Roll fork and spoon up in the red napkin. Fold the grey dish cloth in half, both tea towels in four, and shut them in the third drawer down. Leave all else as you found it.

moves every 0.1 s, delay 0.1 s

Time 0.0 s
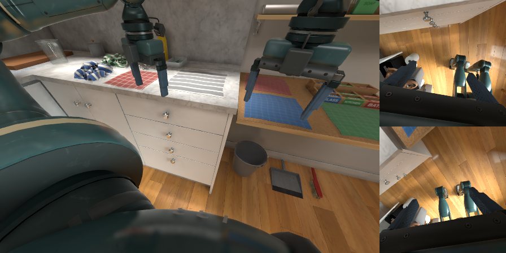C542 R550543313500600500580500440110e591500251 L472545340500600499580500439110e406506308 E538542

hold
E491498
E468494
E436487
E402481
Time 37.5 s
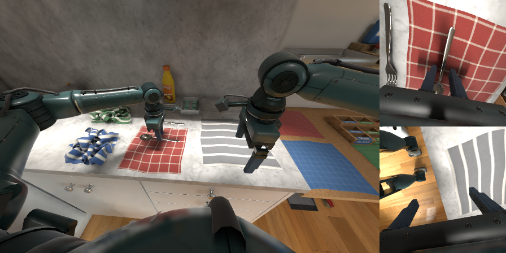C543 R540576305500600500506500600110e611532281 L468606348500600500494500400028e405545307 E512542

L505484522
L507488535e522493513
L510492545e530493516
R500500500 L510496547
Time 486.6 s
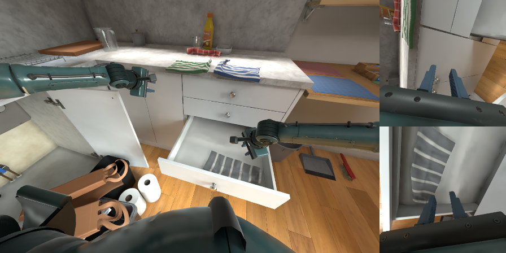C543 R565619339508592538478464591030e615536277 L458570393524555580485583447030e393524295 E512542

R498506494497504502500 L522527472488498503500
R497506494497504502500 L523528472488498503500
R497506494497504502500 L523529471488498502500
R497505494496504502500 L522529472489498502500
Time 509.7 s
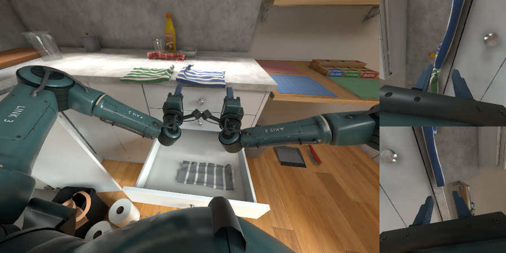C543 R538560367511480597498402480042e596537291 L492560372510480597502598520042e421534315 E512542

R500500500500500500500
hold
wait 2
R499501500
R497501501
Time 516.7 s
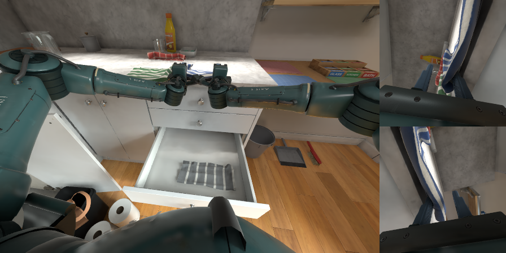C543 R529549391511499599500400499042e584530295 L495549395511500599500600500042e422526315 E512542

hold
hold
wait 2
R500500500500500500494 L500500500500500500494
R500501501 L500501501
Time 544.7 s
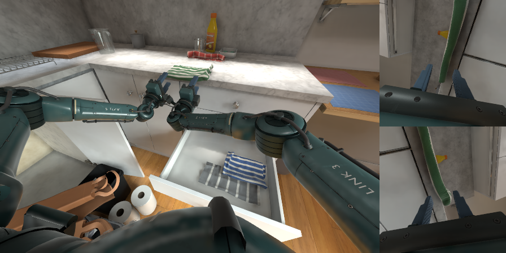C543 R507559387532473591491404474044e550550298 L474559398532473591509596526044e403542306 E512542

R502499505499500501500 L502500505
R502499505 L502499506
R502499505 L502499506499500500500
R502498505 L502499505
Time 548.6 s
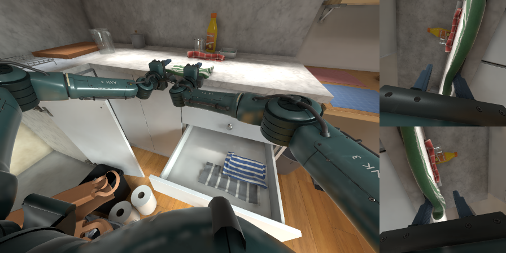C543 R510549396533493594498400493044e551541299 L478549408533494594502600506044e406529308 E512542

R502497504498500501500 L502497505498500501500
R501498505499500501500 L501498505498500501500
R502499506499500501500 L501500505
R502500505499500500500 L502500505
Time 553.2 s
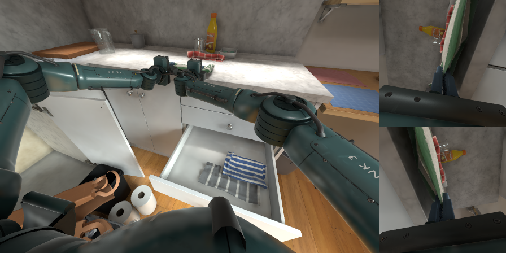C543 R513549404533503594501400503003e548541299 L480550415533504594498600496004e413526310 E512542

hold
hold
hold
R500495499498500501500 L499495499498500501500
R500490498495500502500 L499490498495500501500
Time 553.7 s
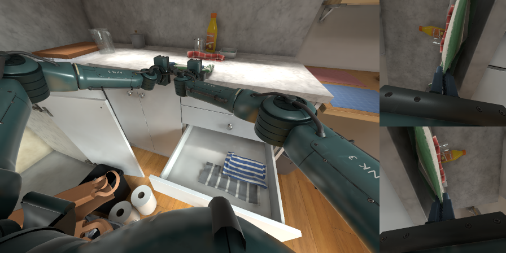C543 R513549404533504594501400503003e548541299 L481550415533504594498600496004e413526311 E512542

R499486496494500503500 L498486497494499502500
R498486496493500503500 L498486496493499502500
R498485495493500503500 L498485496492500503500e501477493
R499482495492500503500 L498482495492500503500e502474491
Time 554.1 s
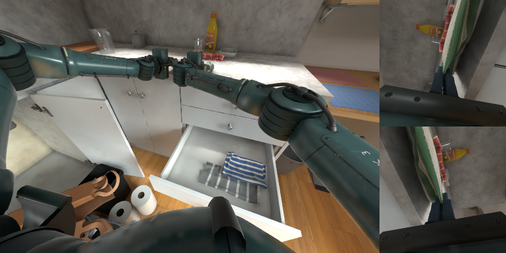C543 R512544402533514594505401513003e549537299 L480544414532514594496599487004e413517308 E512542

R499480494491501503500 L497480494491500503500e506468489
R498478493490501504500 L497478492490500503500e510462486
R496479492490500504500 L496478493490500503500e514461484
R497480492491499504500 L497479493490499503500e520460483
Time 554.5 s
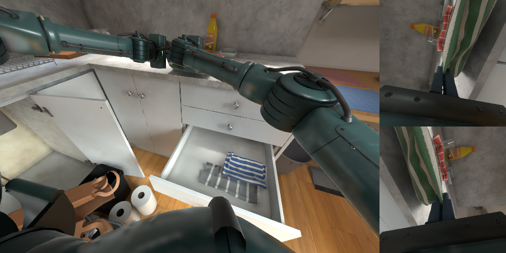C543 R511535399532530590510405528003e548528298 L479535411532529590490596473004e417501302 E512542

R497481492492500503500 L496481492491499503500e518467484
R497482491491500503500 L495482491491499503500e509479486
R496485490491500503500 L495486490491500503500e499491491
R496488488492500503500 L497490487491500503500e491499495
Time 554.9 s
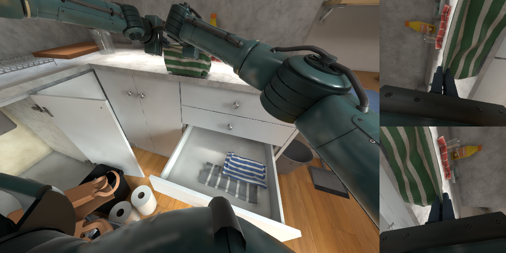C543 R510528396530541586514409539003e545523296 L477527408529540587487592462004e422492298 E512542

R496490486493500503500 L497492485492500502500e485504497
R496493484494500502500 L496494483493500502500e484506497
R497494483495500502500 L496495484494500502500e485507497
R497496484495500502500 L497497484495500502500e487507497
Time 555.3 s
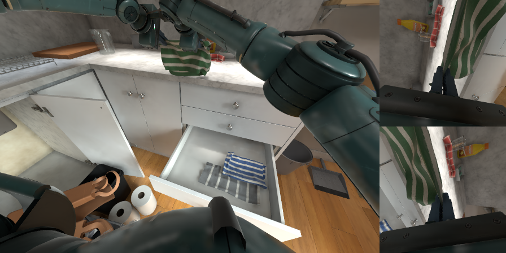C543 R509524390529550582516414547003e545519295 L476524401528550582484586452004e417493295 E512542

R497497486496500502500 L497498486496500502500e489506498
R498499492 L498499492
L500500498499500500500
R501501500499501500500
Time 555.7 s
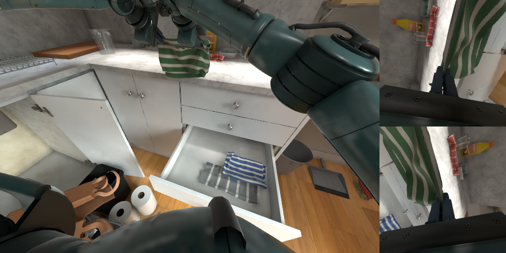C543 R508523385527554579518416551003e547518295 L475523396527554579482584449004e412495294 E512542

hold
R500499500500500500500
hold
R500500500
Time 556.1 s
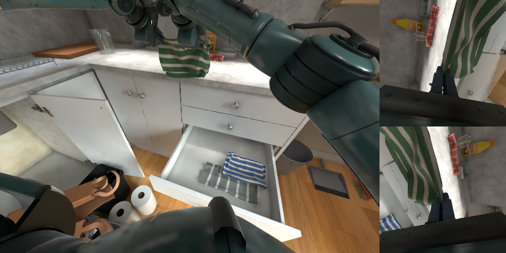C543 R508523385528555579518416552003e546518295 L475523396527555579482584448004e412495294 E512542

hold
hold
hold
hold
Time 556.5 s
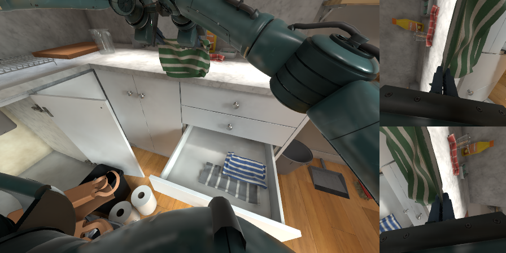C543 R508523385528555579518416551003e546518295 L475523397527555579482584448004e412495294 E512542

hold
hold
hold
hold
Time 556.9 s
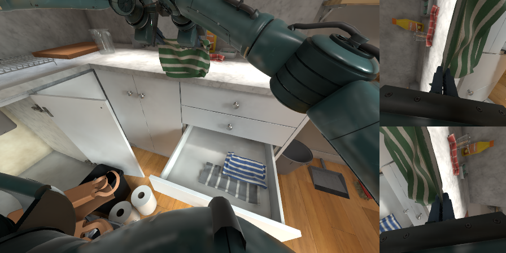C543 R508523385528555579518416551003e546518295 L475523397527555579482584448004e412495294 E512542

hold
hold
hold
hold
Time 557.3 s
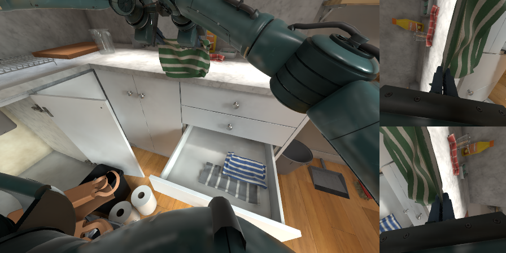C543 R508523385528555579518416551003e546518295 L475523397527555579482584448004e412495294 E512542

hold
hold
hold
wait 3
R501508495499500500500 L501508495499500500500e495505501
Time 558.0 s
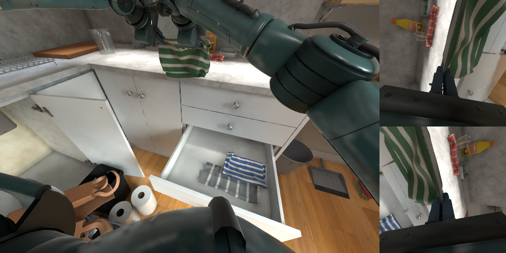C543 R508523385528555579518416551003e546518295 L475523397527555579482584448004e412495294 E512542

R502516490498500501500 L502516490498500501500e490510502
R503520489498500501500 L502521488498500501500e489513502
R503520488498500501500 L503520488498501501500e490513502
R502520488498500501500 L503520488498501501500e491514504
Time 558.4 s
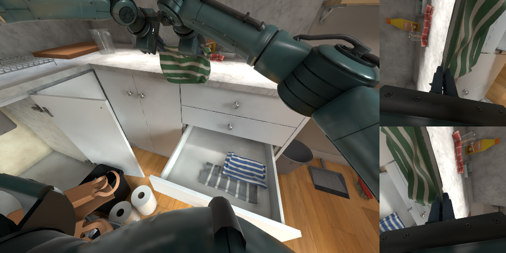C543 R509529381527556578519417553003e552520297 L476529392527556578481583447004e409498295 E512542

R503520490498500501500 L503520489498500501500e492513504
R504521492497500500500 L504521491497500500500
R505522493497499500500 L505522493497500500500
R506522494498500501500e513509502 L507522495498500501500
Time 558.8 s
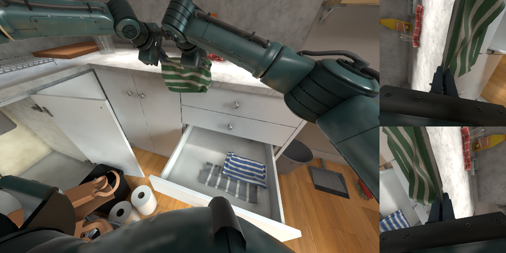C543 R510538377527559576519419556003e558525298 L478538388527559576481581444004e406503296 E512542

R507522496499500501500 L508523496
R508523497 L508523496
R508524497499500500500 L508524497499500500500
R508525497 L508525497e501515509
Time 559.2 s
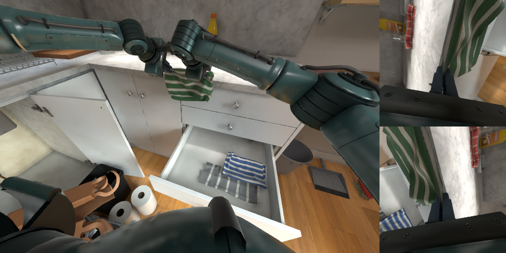C543 R514549375526560576520420557003e565532299 L481549386526561575480580443004e407506299 E512542

R509525497499500500500 L509525497
R509525497 L509526496499500501500
R510526496499500501500 L510525496
R510527496 L509527496
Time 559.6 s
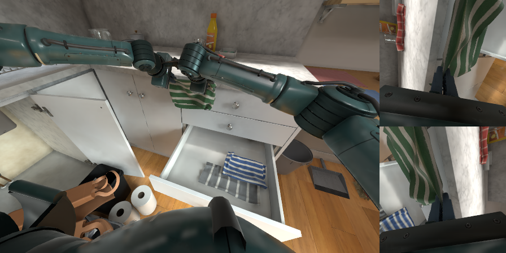C543 R517558374526561575520421557003e569536299 L485558385526561575480579442004e408510302 E512542

R510527497499500500500 L509527497499501500500
R510527497 L510527497
R509527497499500500500e512510497 L510527497499500500500
R510528496 L510528496
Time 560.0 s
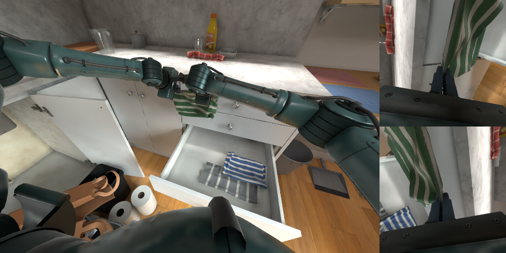C543 R521570373526562575520421558003e574543299 L489570384526562574479578442004e411515306 E512542

R509528496 L509528496e510510509
R510529496498500501500 L509528496
R510528497 L510528497499500501500
R510527498 L510527497
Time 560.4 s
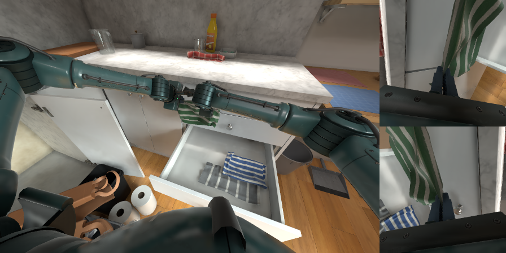C543 R526583371525563573521422560003e580550297 L493584382526563573479578441004e416521311 E512542

R510527497 L510527498
R511526497 L511527498
R511527498 L511527498
R511527499 L511526498
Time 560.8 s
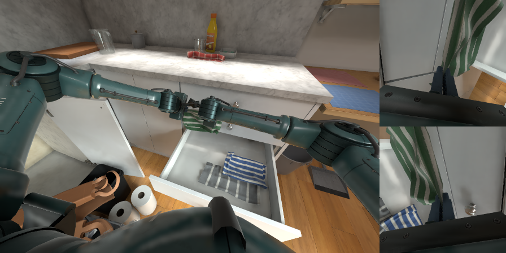C543 R530593370525563573521422560003e583554295 L497594381526563573479577440004e419527314 E512542

R511526499 L510525499499500500500e512513506
R510525499499500500500 L510525500e514513506
R509524500 L509524500e512515505
R508524501 L507524500e510516504
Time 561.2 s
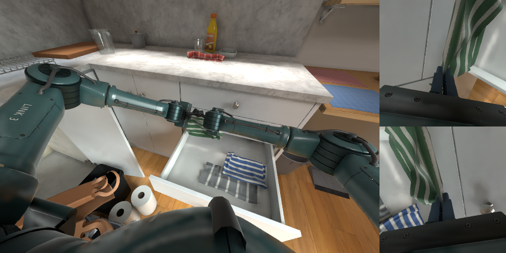C543 R534604370525564573521423560003e586560293 L502605381526564573479577440004e425533317 E512542

R507522502 L507523501e512514504
R506522502 L506522502e510513503
R505522503 L505522503
R504522504 L504521504
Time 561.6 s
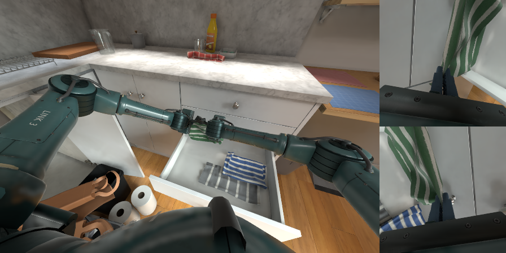C543 R537614371525564573521423560003e587564291 L505614382526564573479577440004e429539319 E512542

R504520505 L504520505
R504519507 L504519507
R504519509501500500500 L504519509501500500500
R505519510 L505519510
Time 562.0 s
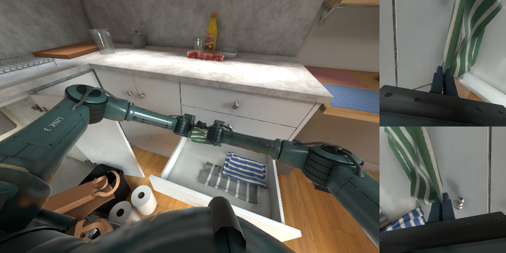C543 R539624374525563573521423560003e584569290 L507624385526563573479577440004e434548319 E512542

R505518509e492504501 L504518509
R503510506 L502511506
R501503502
hold
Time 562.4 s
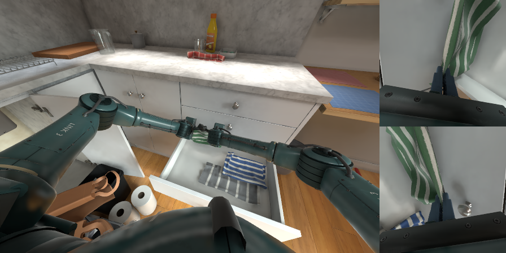C543 R540629377525563574521422559003e582571290 L508629388526563573479578440004e438552319 E512542

hold
hold
hold
hold
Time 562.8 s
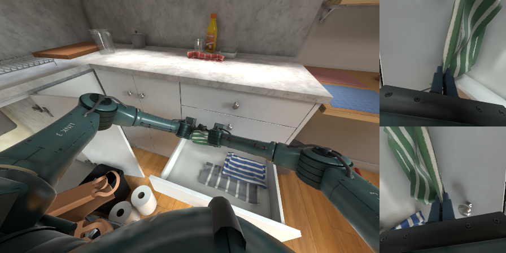C543 R540629377525563574521422559003e582571290 L508629388526563573479578440004e438552319 E512542

L500500500
hold
hold
hold
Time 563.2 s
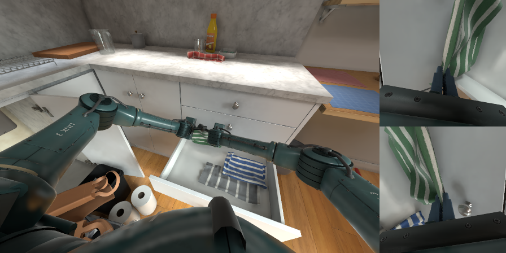C543 R540629377525563574521422559003e582571290 L508629388526563573479578440004e438552319 E512542

hold
hold
hold
hold
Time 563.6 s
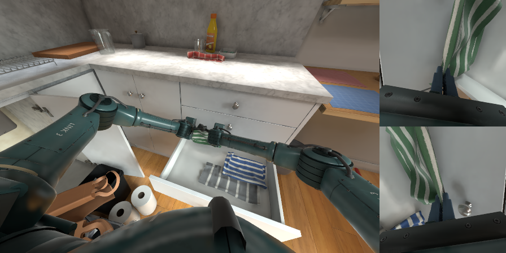C543 R540629377525563574521422559003e582571290 L508629388526563573479578440004e438552319 E512542

hold
hold
hold
hold
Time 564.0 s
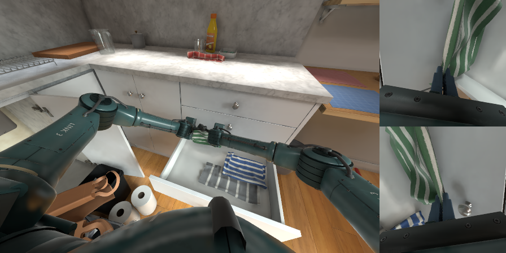C543 R540629377525563574521422559003e582571290 L508629388526563573479578440004e438552319 E512542

hold
hold
hold
hold
hold
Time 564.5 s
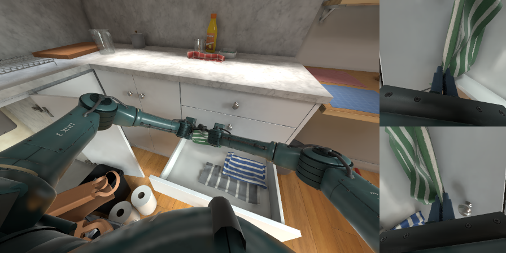C543 R540629377525563574521422559003e582571290 L508629388526563573479578440004e438552319 E512542

hold
R500501500 L500501500
R501505500501500499500 L501505502501500500500
R501510500 L501509503
R501512500501501499500 L501511501502500499500
R500511498502501499500 L499510499502500499500
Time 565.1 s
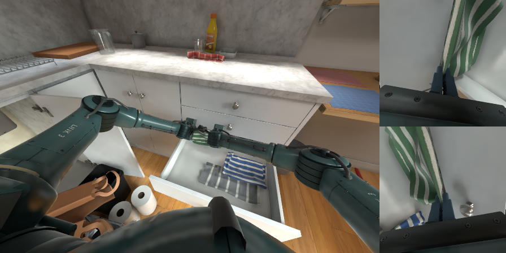C543 R541631377526562574520422559003e581572290 L508631388526562574479578441004e438554319 E512542

R498510494502500499500 L497510495502500499500
R497510490 L496509491502500499500
R496509489501500499500 L496508488
R496508488502500499500 L496509487501500500500
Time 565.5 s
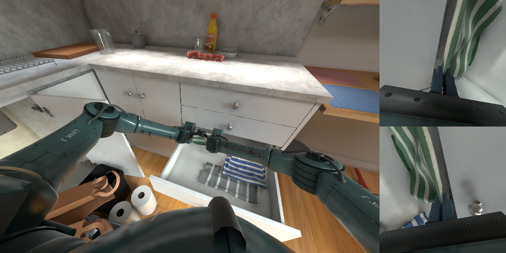C543 R540636374527560575520420557003e580576289 L507636385527559576480580444004e436560318 E512542

R495508487 L495509487
R495509486 L495509487e494504498
R495509486 L495508486e494503498
R495509486 L494509486e494504498
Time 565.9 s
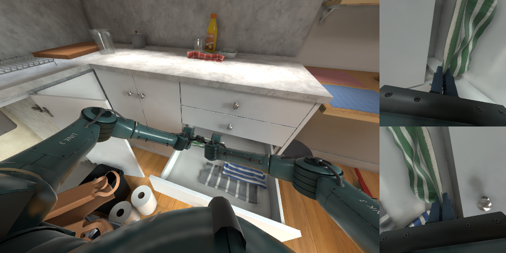C543 R538639369527558576519419555003e581578287 L505639381527559576480581445004e434561317 E512542

R494509485 L493510485
R494510484499500500500 L494510484499500500500
R494510484498500501500 L494510484498500500500
R494510484497500501500 L494510484498500501500
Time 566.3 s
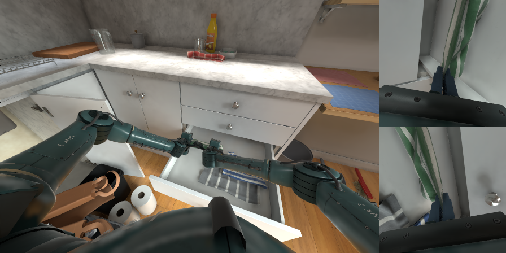C543 R535643362527559576519419556003e581581285 L503643373527559576480580444004e430564315 E512542

R494510484497500501500e500503498 L494510484497500501500
R494510484497500501500e500503498 L494510484497500501500
R495510485497500501500e500504497 L494510485497500501500
R494510485496500501500e500505496 L494510485497500502500
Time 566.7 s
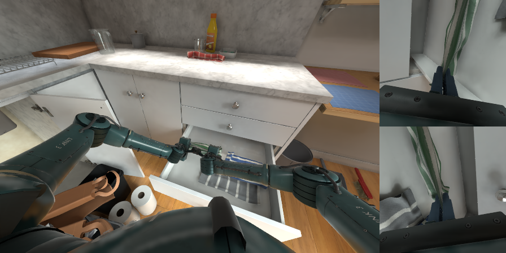C543 R533647356526562574520422559003e581582284 L501647367526562574480578441004e429565314 E512542

R494510485496500502500e500505497 L494510485496500502500
R495510485496500502500e500504497 L494511485495500502500
R496510486496500502500 L495510486495500502500
R495510487495500502500 L496509488495500502500
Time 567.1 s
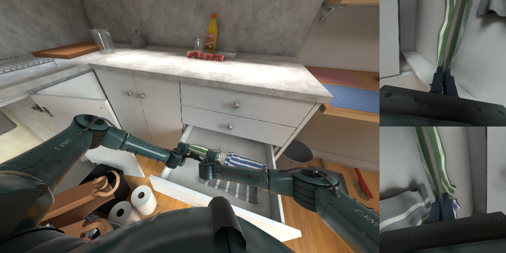C543 R531651349525567570522425563003e581584283 L498651361525567570478575437004e427566313 E512542

R495510488495500501500 L495510489496500501500
R496509489496500501500 L495510489496500501500
R496509490496500502500 L496510489495500502500
R497510491496501502500 L497509491495500502500
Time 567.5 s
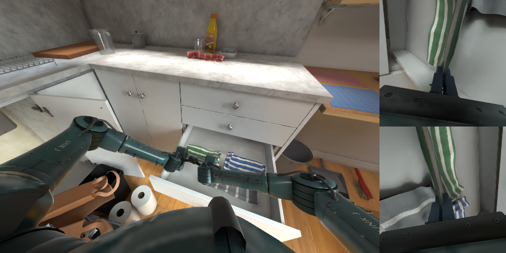C543 R529655344524571566523430568003e581586282 L496655356523571566476570433004e426567313 E512542

R497510491496500502500 L497510491496500502500
R497509492496500502500 L497510492496500501500
R498506495497500501500 L498506495e502499501
hold
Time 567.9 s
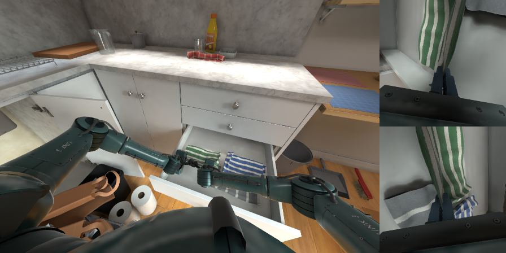C543 R528659340522576562525435571003e581588280 L495659352522576561475565428004e427568313 E512542

hold
hold
hold
R501499500500500500525 L500499500500500501524
hold
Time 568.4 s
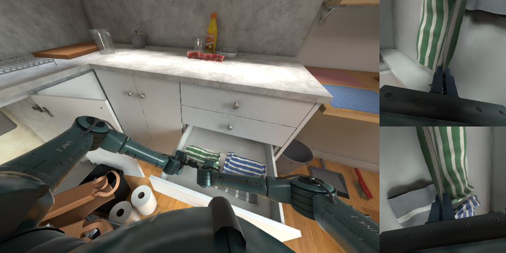C543 R528660340522576561525436572003e580588280 L495660351522576561475565428004e427567313 E512542

R500497500 L501498500
R500496501 L501497500
R500497501 L501497500
R500498500 L500498500
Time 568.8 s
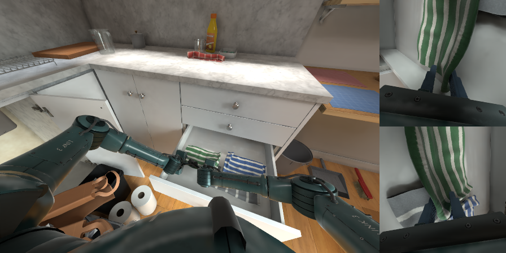C543 R528659340522576561525436572028e581588280 L495659351521577561474564428028e427566313 E512542

hold
hold
hold
R498497494 L497497494
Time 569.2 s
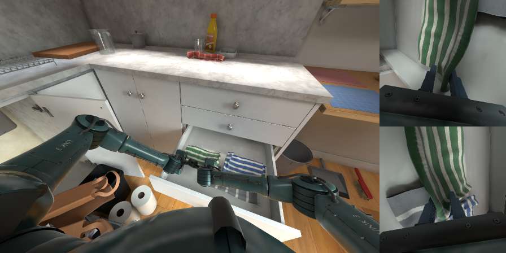C543 R528659340522576561525436572028e581588280 L495659351521577561474564428028e427566313 E512542

R495493488499500500500 L495493488499500500500
R494490486 L494490486
R495489487499500501500 L495489487499499500500
R496487489499500501500e505495502 L496487488499499500500
